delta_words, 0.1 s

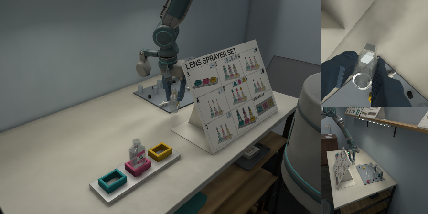R 36 441 895, 8 98 17, -93 1 36, 28. Base. Camera 532, 0 48 88, 100 1 0

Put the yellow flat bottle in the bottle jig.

R left 29 up 2 near 60 cw 11 tipleft 3 close 10 B500500500
